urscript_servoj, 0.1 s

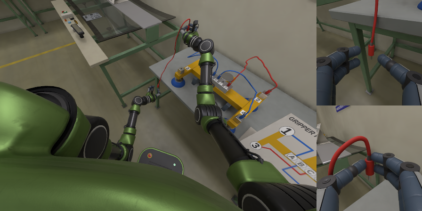R joints -16 47 72 60 -49 41, 873 77 1148, 96 28 0, 28 -96 0, 8, tips 0 -13 143, 12 11 146, -12 13 146. L joints 11 -5 97 65 -55 19, 636 225 760, 96 2 -28, -3 -98 -18, 28, tips 0 23 146, 12 -22 146, -12 -22 147. Torso joints 497. Base. Camera 97 22 1485, 47 15 -87, 31 -95 0
servoj([-0.2735, 0.8280, 1.2624, 1.0455, -0.8497, 0.7194]) # right
rq_move(239) # right
set_thumb([0.000, -0.013, 0.143]) # right
set_index([0.012, 0.011, 0.146]) # right
set_middle([-0.012, 0.013, 0.146]) # right
servoj([0.1954, -0.0901, 1.6946, 1.1343, -0.9575, 0.3320]) # left
rq_move(199) # left
set_thumb([0.000, 0.023, 0.146]) # left
set_index([0.012, -0.022, 0.146]) # left
set_middle([-0.012, -0.022, 0.147]) # left
set_torso([0.497])
set_base([0.000, 0.000, 0.0000])

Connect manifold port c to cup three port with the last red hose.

servoj([-0.2735, 0.8270, 1.2655, 1.0449, -0.8501, 0.7213]) # right
rq_move(255) # right
set_thumb([0.000, 0.006, 0.135]) # right
set_index([0.012, -0.004, 0.139]) # right
set_middle([-0.012, -0.004, 0.139]) # right
servoj([0.2143, -0.0314, 1.5460, 1.3111, -0.9624, 0.1631]) # left
rq_move(198) # left
set_middle([-0.012, -0.022, 0.146]) # left
set_base([0.000, 0.000, 0.0002])
